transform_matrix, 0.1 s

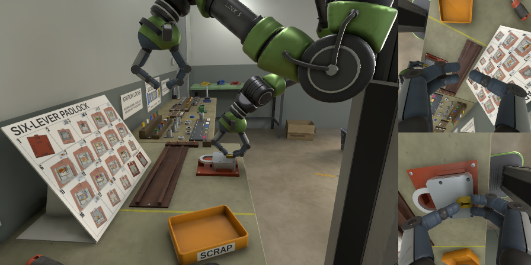R 289 -154 48, 6 3 -100, -100 4 -6, 17, tips 0 -17 129, 12 18 131, -12 16 131. L 456 58 305, 0 0 -100, 95 33 0, 15, tips 0 17 129, 12 -15 131, -12 -15 131. Base. Camera 330 602 372, 8 -95 -30, -100 -8 -2
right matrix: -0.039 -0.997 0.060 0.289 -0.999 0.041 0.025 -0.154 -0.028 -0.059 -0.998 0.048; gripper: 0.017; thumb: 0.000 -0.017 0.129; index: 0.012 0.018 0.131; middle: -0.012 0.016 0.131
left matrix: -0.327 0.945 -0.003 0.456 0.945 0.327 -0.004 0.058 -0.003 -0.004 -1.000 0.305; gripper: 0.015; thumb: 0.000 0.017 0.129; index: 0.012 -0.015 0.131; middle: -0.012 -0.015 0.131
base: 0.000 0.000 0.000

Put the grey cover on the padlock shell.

right matrix: -0.039 -0.997 0.061 0.289 -0.999 0.040 0.025 -0.154 -0.028 -0.059 -0.998 0.047; gripper: 0.002; thumb: 0.000 -0.014 0.127; index: 0.012 0.016 0.130; middle: -0.012 0.015 0.130
left thumb: 0.000 0.016 0.129; middle: -0.012 -0.016 0.131
